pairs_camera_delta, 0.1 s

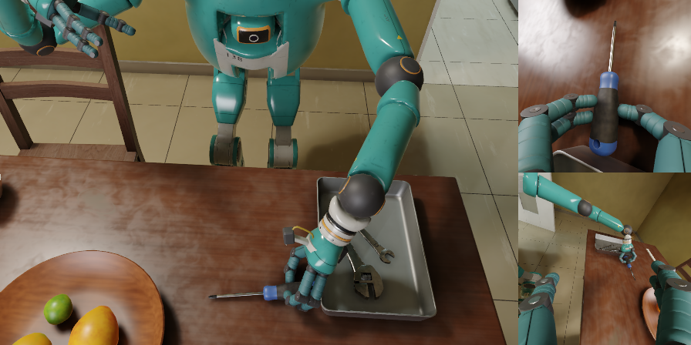R -269 -248 768, 85 51 15, -13 47 -87, 126, tips 0 -75 146, 12 74 147, -12 74 147. L 56 222 778, -47 79 39, -9 -49 87, 27, tips 0 25 130, 12 -17 131, -12 -21 130. Camera 754, 0 -64 -77

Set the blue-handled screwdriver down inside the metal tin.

R: position x=+0 y=+0 z=+0 | L: position x=-6 y=-4 z=-4 grip=-15 thumb thumb_x=+0 thumb_y=-8 thumb_z=-3 index index_x=+0 index_y=+8 index_z=-3 middle middle_x=+0 middle_y=+4 middle_z=-1
